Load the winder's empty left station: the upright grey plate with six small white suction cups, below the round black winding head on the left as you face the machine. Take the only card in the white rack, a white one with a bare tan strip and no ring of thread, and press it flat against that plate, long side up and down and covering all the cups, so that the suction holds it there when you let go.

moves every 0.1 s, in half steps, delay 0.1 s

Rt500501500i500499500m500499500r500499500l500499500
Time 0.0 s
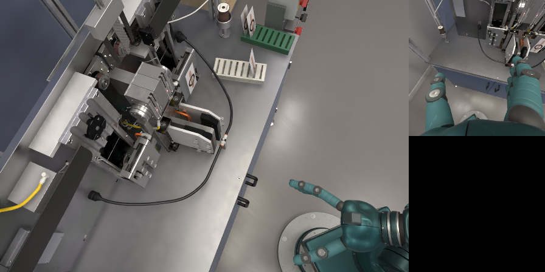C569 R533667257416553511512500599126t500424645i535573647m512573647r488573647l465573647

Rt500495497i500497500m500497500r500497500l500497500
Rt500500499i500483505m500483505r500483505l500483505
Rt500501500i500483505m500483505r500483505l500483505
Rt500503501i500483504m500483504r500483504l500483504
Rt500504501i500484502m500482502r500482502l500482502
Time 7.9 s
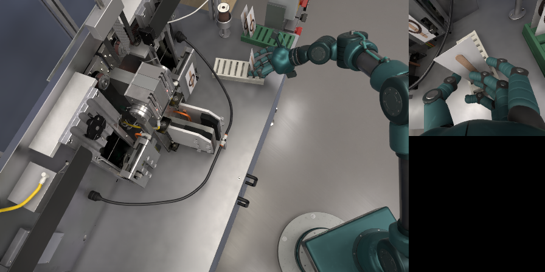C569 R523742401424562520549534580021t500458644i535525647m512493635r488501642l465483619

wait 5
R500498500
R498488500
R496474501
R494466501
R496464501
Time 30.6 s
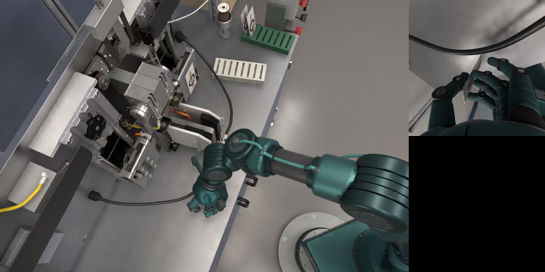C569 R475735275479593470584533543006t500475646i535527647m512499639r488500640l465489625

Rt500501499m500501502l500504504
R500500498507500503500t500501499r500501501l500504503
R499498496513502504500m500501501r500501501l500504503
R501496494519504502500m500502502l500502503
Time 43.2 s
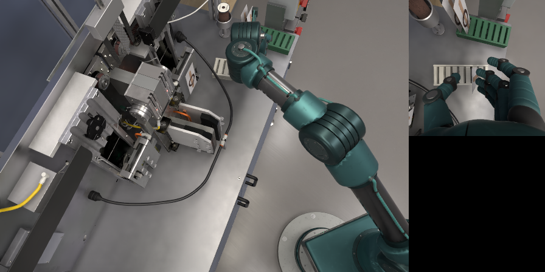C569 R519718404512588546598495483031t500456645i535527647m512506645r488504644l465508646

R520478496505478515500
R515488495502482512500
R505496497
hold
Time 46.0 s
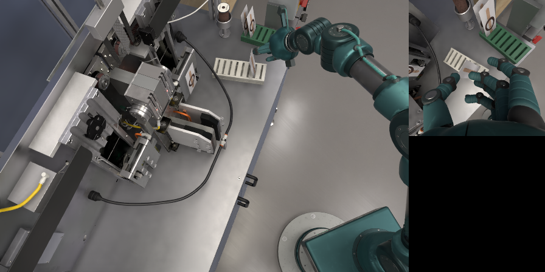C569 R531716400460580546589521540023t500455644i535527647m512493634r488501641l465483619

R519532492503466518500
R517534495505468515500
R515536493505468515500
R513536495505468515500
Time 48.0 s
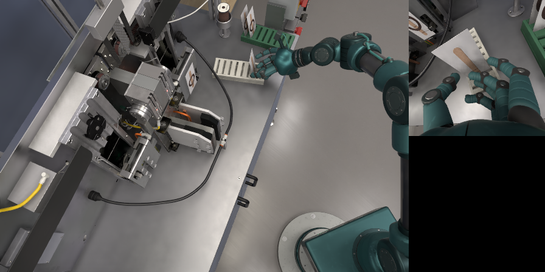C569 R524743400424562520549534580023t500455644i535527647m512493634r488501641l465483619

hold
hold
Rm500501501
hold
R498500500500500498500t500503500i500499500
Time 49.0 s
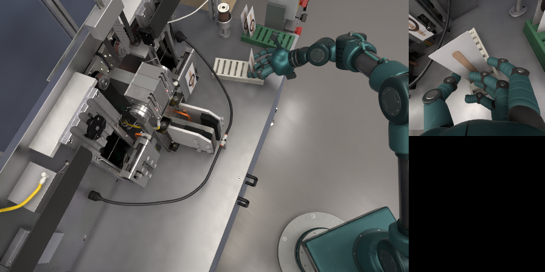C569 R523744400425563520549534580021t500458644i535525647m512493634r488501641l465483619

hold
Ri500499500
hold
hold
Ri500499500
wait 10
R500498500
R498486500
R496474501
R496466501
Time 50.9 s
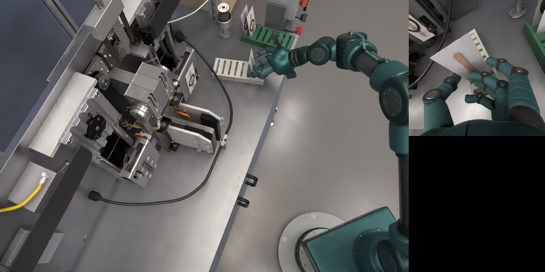C569 R522741400425563520550534580021t500458644i535525647m512493635r488501641l465483619

R496464501i500499500
R498458500
R500450500
R502444502
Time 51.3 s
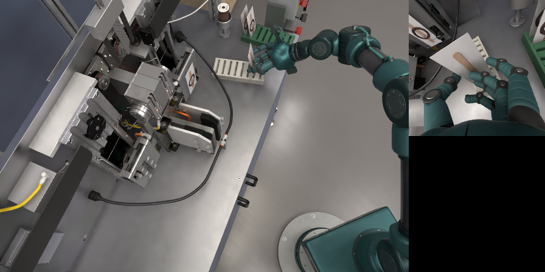C569 R522732400425563520550534580021t500458644i535525647m512493635r488501641l465483619

R502446500
R502464500
R500486500
hold
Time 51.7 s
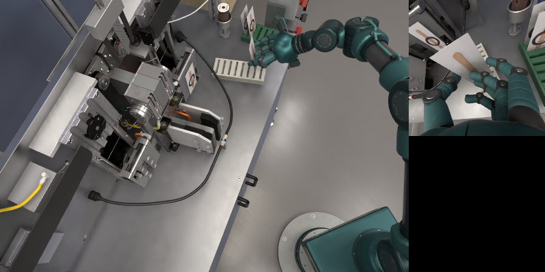C569 R522725400425563520550534580021t500458644i535525647m512493635r488501641l465483619

R500500500
R499498494
R494482458500502500500
R486466421500504500500
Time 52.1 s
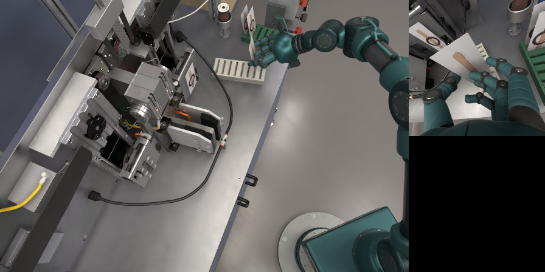C569 R522724397425563520550534580021t500458644i535525647m512493635r488501641l465483619

R484452399500506500500
R484456399500506498500
R482456398499506496500
R477462396
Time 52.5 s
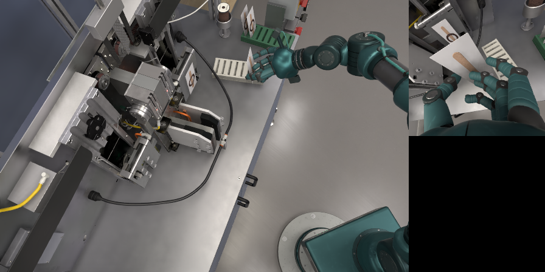C569 R518714376426563523554534577021t500458644i535525647m512493635r488501641l465483619

R474468399498504498500
R470474398498506498500
R463480397500506498500
R459488398500504498500
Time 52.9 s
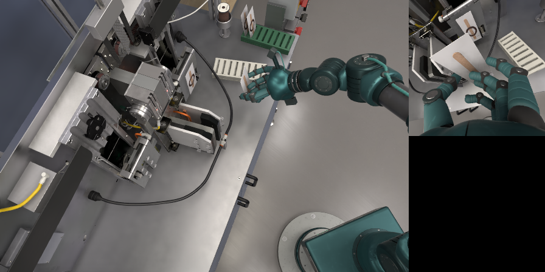C569 R512709355428564526557534575021t500458644i535525647m512493635r488501641l465483619

R455492399500506498500
R455494399499506496500
R455494397499506496500
R454496399498506498500
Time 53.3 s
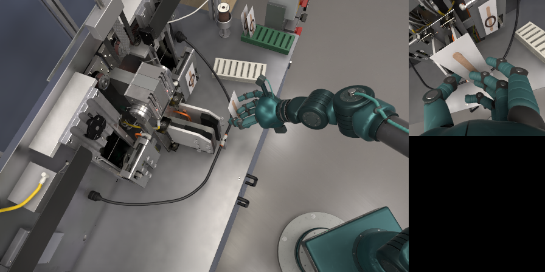C569 R503707334430566529561533573021t500458644i535525647m512493635r488501641l465483619

R454496399
R452498401500504498500
R448500404500506500500
R446506413
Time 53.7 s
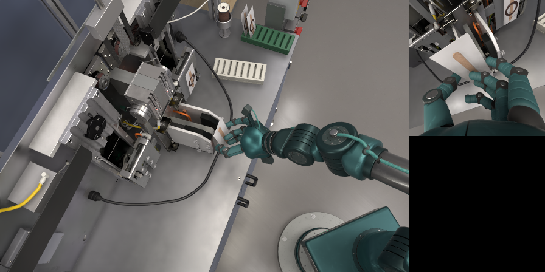C569 R493707313432566531564533570021t500458644i535525647m512493635r488501641l465483619

R436514425500504502500
R429522439503502504500
R421530450504502507500
R419534461504500509500
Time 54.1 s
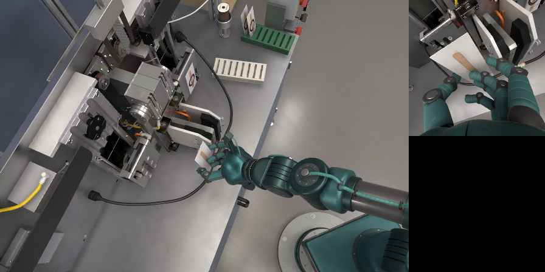C569 R479711300430564533564534569021t500458644i535525647m512493635r488501641l465483619

R418540469504500509500
R424540478504500509500
R432538487504500509500
R442538495504500507500
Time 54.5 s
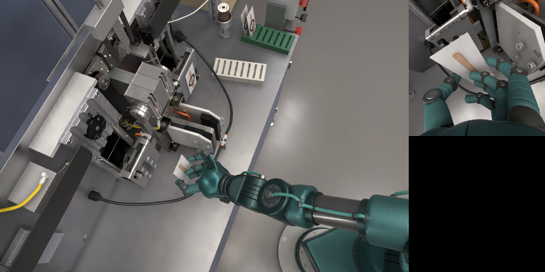C569 R462719295427558535562536570021t500458644i535525647m512493635r488501641l465483619

R449538502504500507500
R453540507504500507500
R453540509504500509500
R457536509504500507500
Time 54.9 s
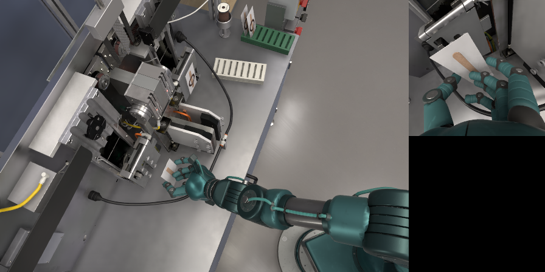C569 R452727296424553537560537571021t500458644i535525647m512493635r488501641l465483619

R474522505
R490508502500500502500
hold
hold
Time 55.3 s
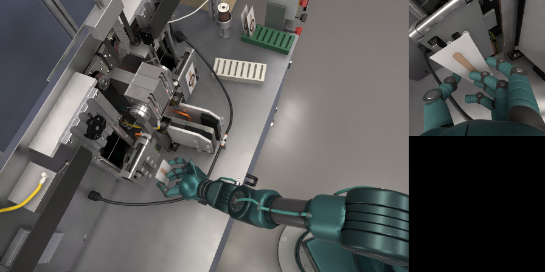C569 R448730297423552537559538571021t500458644i535525647m512493635r488501641l465483619

hold
R485504509503498505500
R469508516506498509500
R461512520506498509500
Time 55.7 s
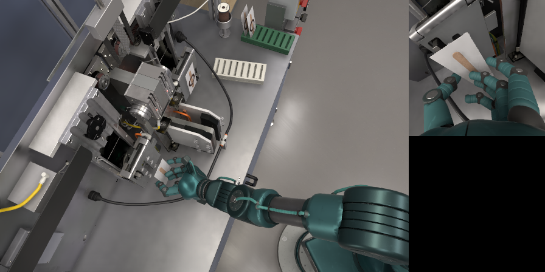C569 R445731298421548537558538572021t500458644i535525647m512493635r488501641l465483619

R465508517504498509500
R468508514
R474502511501500504500
R479500508
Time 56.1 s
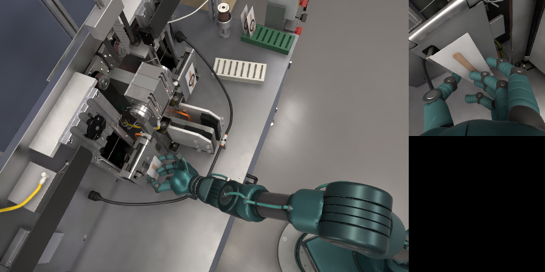C569 R438732301419544537555539573021t500458644i535525647m512493635r488501641l465483619

R483498507
R487500507
R491500504
R495500503
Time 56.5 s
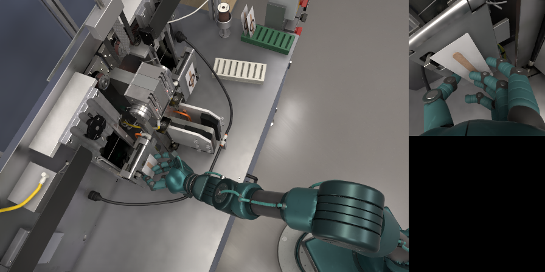C569 R436732302418544537555540574020t500458644i535525647m512493635r488501641l465483619

hold
hold
hold
hold
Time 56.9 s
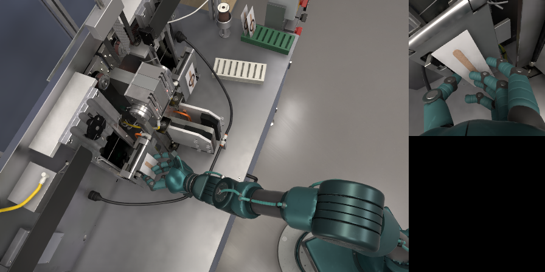C569 R436732302418544537554540574020t500459644i535525647m512493635r488501641l465483619

R498502502501502504500
R500502502502500508500
R500502502504500511500
R500500500505502513500
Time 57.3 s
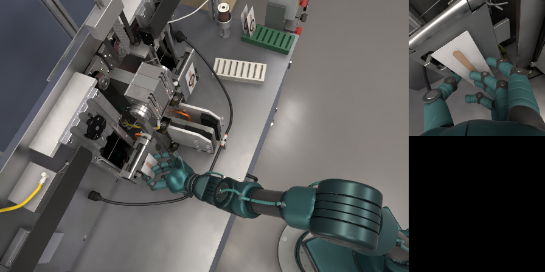C569 R436732303416539537552541575020t500458644i535525647m512493635r488501641l465483619

hold
R500500500503500504500
hold
R500502500500500500500
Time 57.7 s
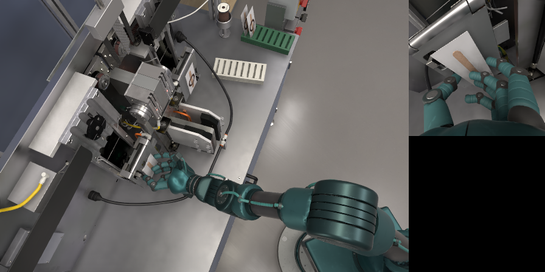C569 R436732303414535538551542575021t500458644i535525647m512493635r488501641l465483619

Rm500502501
Ri500499500
hold
Rm500502501
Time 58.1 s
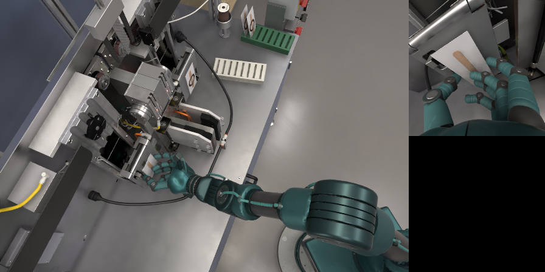C569 R436732303414535538551542575021t500458644i535525647m512495635r488501641l465483619

hold
hold
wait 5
R500500498
hold
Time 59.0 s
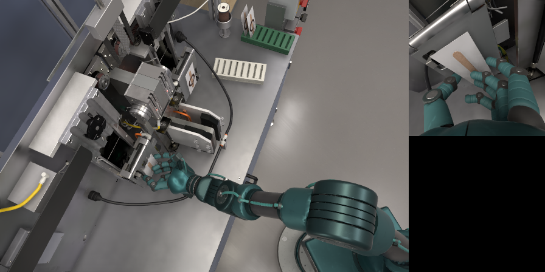C569 R436732303415535538551542575022t500458644i535525647m512496636r488501641l465483619

hold
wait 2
Ri500500499
Ri500501500
hold
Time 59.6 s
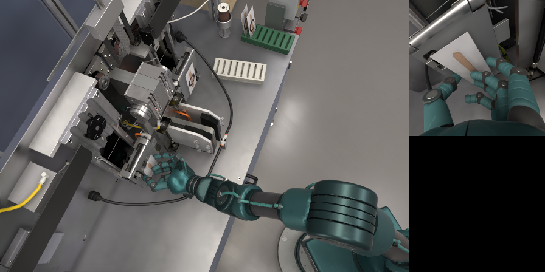C569 R436732302415535538551542575022t500458644i535525647m512496636r488501641l465483619

hold
Ri500499500
hold
hold
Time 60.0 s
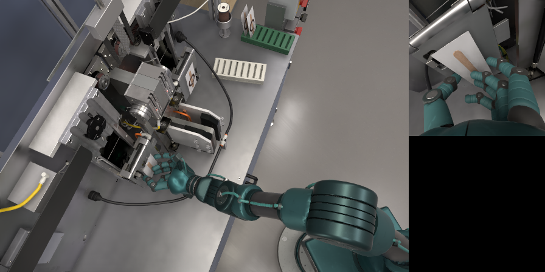C569 R436732302415535538551542575022t500458644i535525647m512496636r488501641l465483619

hold
Rm500503504
hold
hold
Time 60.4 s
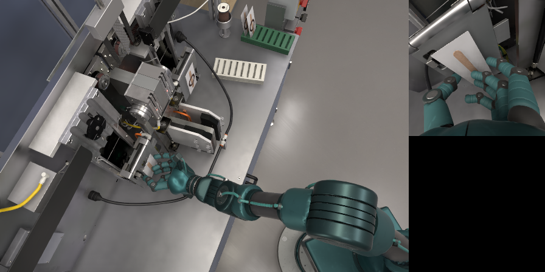C569 R436732302415535538551542575023t500458644i535525647m512498639r488501641l465483619

hold
hold
R504500497
R507502496
R511502494499500494500
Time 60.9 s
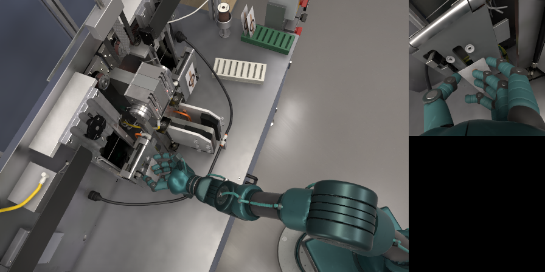C569 R436732302414535538551542575024t500458644i535525647m512499640r488501641l465483619

R513504493496498489500
R513512495495496483500
R510526500491496477500
R506534501491496475500
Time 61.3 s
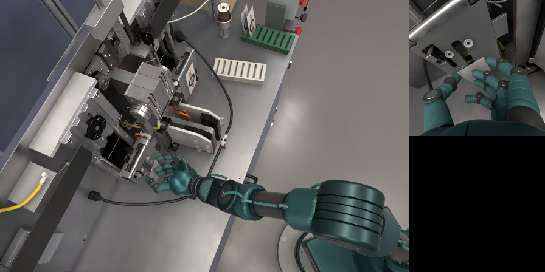C569 R439734301417544536553539575023t500458644i535525647m512499640r488501641l465483619

R502536502491494475500
R502538502491494475500
R502534502491496475500
R502522500495498485500
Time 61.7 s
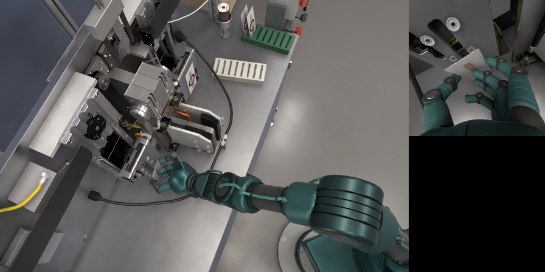C569 R440742301426560530557534574023t500458644i535525647m512499640r488501641l465483619

hold
R502502500500500498500
hold
hold
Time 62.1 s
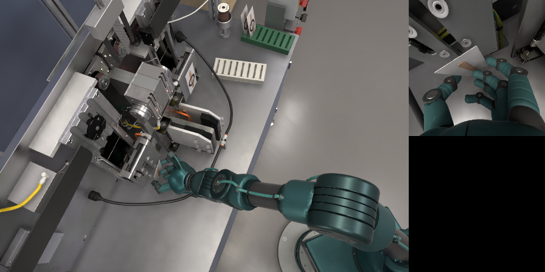C569 R440744301429564528559533574023t500458644i535525647m512499640r488501641l465483619

Ri500495500
hold
hold
hold
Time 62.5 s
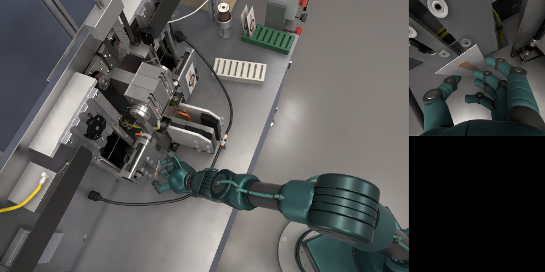C569 R440744301429564528559533574023t500458644i535521647m512499640r488501641l465483619

hold
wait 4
Ri500498500
hold
hold
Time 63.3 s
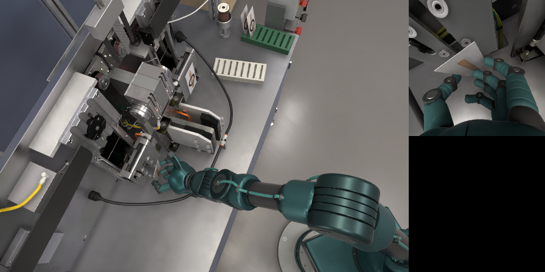C569 R440744301429564528559533574023t500458644i535519647m512499640r488501641l465483619

hold
hold
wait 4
R498500502498492500500
R499500506498486500500
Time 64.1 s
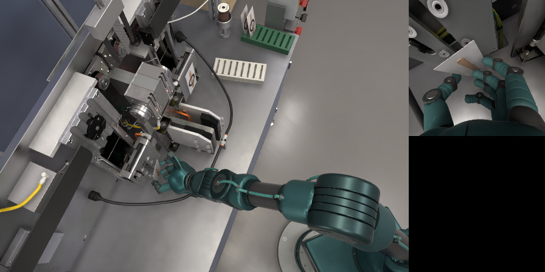C569 R440744301428564528558533574023t500458644i535518647m512499640r488501641l465483619

R500500508498484500500
R498500509498486500500
R495500507500490500500
R497500507500494500500
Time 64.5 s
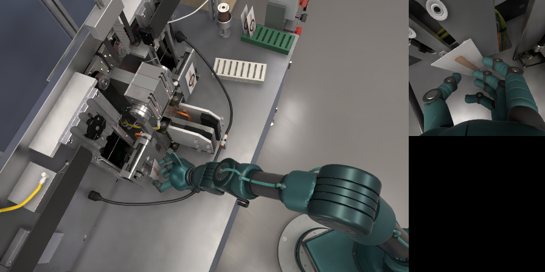C569 R439744303426564520550534580023t500458644i535518647m512499640r488501641l465483619

hold
R500500502
hold
hold
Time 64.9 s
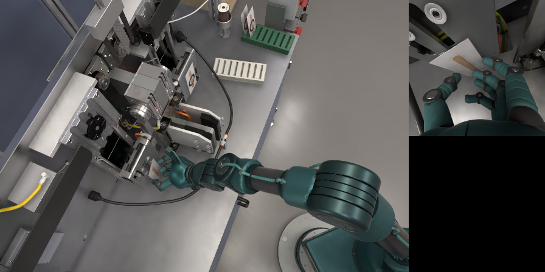C569 R439744303426564518549534581023t500458644i535518647m512499640r488501641l465483619

R498500500500506500500
R496500499500512502500
R493500497500516502500
R493502497500516500500
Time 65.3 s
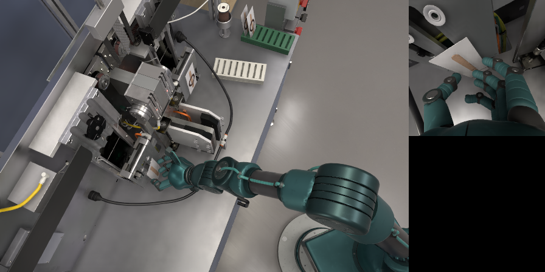C569 R438744303427564523554534577023t500458644i535518647m512499640r488501641l465483619

R495500497500514500500
R495498497500514500500
R496498499500512500500
R495500497500510500500
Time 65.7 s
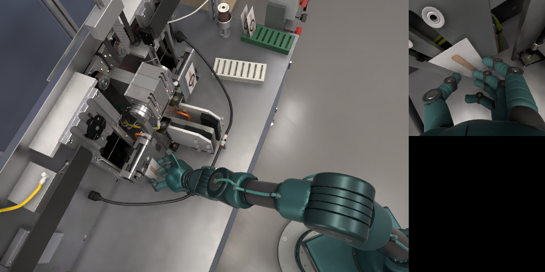C569 R437744302429564530561534571023t500458644i535518647m512499640r488501641l465483619

hold
hold
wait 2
Ri500497500
hold
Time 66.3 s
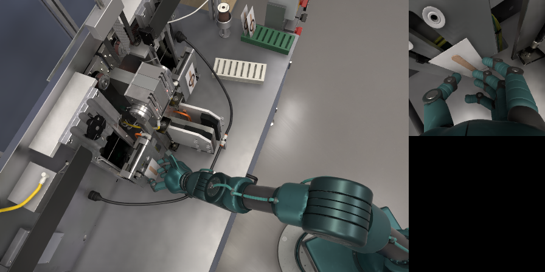C569 R437744302430564532563534570023t500458644i535516647m512499640r488501641l465483619

hold
Ri500497499
Ri500496499
Ri500495499
Rt500501500i500495499
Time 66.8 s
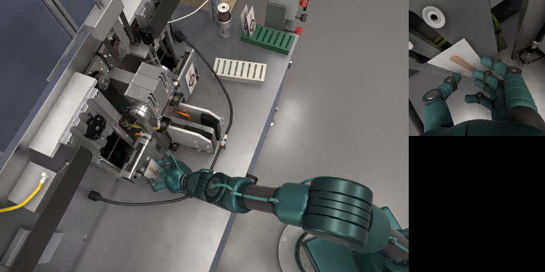C569 R437744302430564532563534570023t500458644i535514646m512499640r488501641l465483619

Ri500495499
Rt500502501i500497500
Ri500498500
Rt500503501i500501500
Rt500503500i500502499
R498500500
R498498500t500498499i500501500
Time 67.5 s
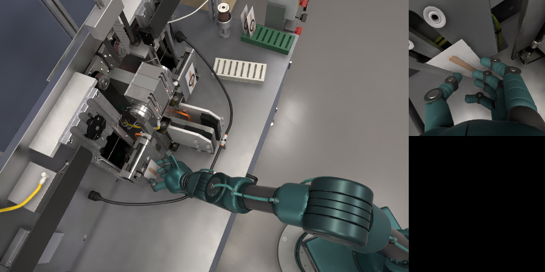C569 R437744302430564532563534570022t500460645i535515646m512499640r488501641l465483619

R498496500t500497499
R498492500t500495499
R498488500t500495499
R498488500i500498500
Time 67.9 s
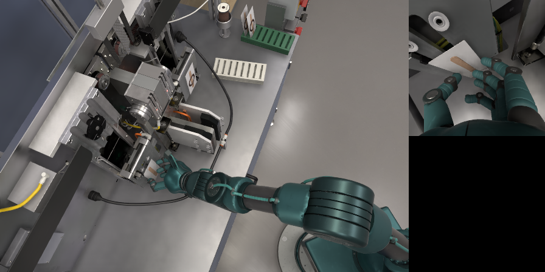C569 R437743302430564532563534570024t500457644i535516647m512499640r488501641l465483619

R500490500
Rt500501500i500496500
Rt500504500i500496499
Rt500507501i500496499
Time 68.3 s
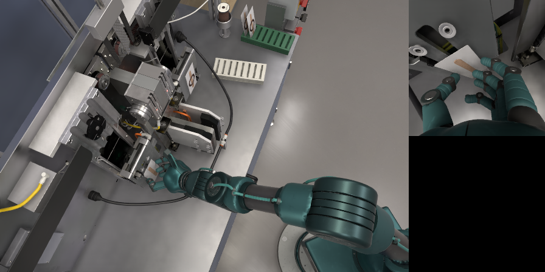C569 R437741302430564532563534570026t500456644i535515647m512499640r488501641l465483619

Rt500510501i500496498
Rt500511502
R499502504
R499504506
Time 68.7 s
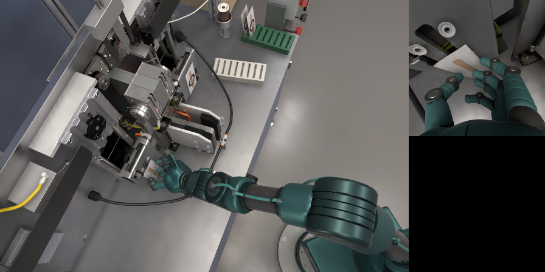C569 R437741302430564532563534570017t500464645i535513646m512499640r488501641l465483619

R501504506t500492499i500502501
R501506506t500486497i500504501
R499510504t500485497i500505502
R498514502t500484496i500502501
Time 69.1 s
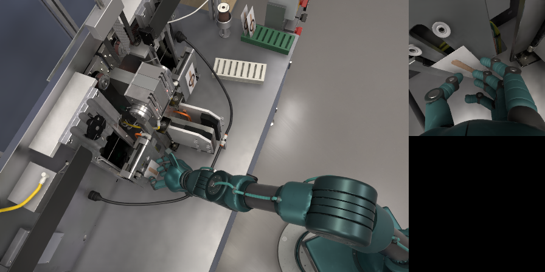C569 R437743303430564532563534570024t500458644i535516647m512499640r488501641l465483619

R498514500t500487497i500499500
R500512500t500493498i500498499
R500506500t500498500
hold
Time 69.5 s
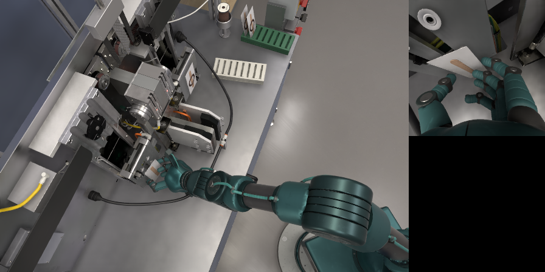C569 R437745303430564532563534570034t500448642i535515647m512499640r488501641l465483619

hold
Rt500504502i500509500
Rt500512503
Rt500515504i500510500
Rt500515503
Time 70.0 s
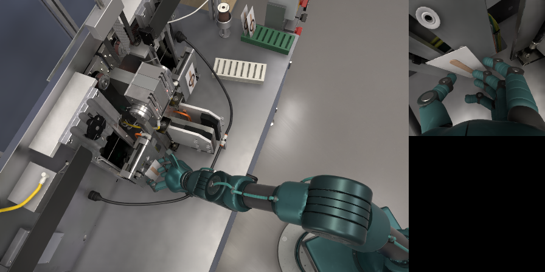C569 R437745303430564532563534570029t500452643i535522647m512499640r488501641l465483619

Rt500508501
Rt500504500
Rt500500499
Rt500496498
Rt500493497
Rt500491497
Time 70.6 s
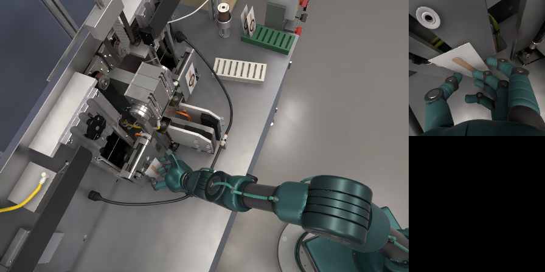C569 R437745303430564532563534570022t500459644i535526647m512499640r488501641l465483619

Rt500490497
Rt500494499
Rt500501501
R501502504t500504502
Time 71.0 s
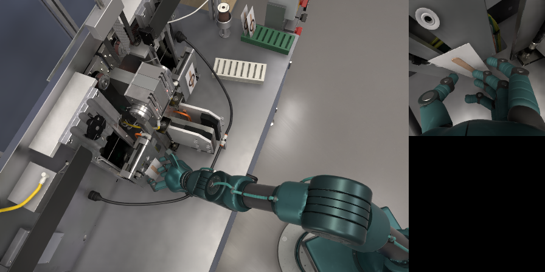C569 R437745303430564532563534570030t500451642i535526647m512499640r488501641l465483619

R503500505500502500500t500505502
R504500501499512496500t500505502
R505498495499522494500t500508502
R507498493498526492500t500511502
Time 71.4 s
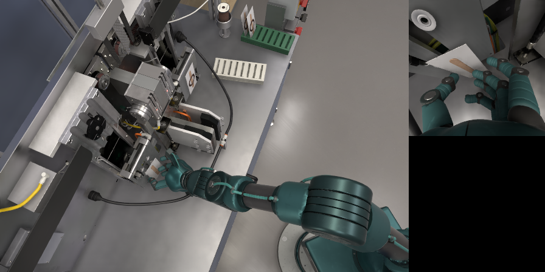C569 R438745303433565535567533566027t500454644i535526647m512499640r488501641l465483619

R507498495498526492500t500512502
R504498497499520496500t500511501
R500500500500510498500t500507500
Rt500503498
